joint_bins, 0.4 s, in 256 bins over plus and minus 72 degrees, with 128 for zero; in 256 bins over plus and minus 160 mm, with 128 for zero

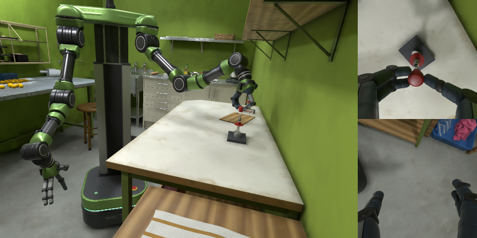R joints 10 24 45 13 -95 -6, 564 -246 585, 29 20 -94, 95 -21 24, 126, tips 0 -75 146, 12 74 147, -12 74 147. L joints 37 50 72 15 -85 160, 645 612 1006, -2 0 -100, 97 22 -2, 20, tips 0 19 130, 12 -18 131, -12 -19 131. Torso joints 557. Base. Camera 1463 40 1236, -91 28 -30, 28 96 7

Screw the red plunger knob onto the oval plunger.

128 128 128 128 128 128 255 128 128 128 128 128 128 128 128 128 128 126 127 128 130 127 10 128 128 128 128 128 128 128 128 128 128 128 128 128
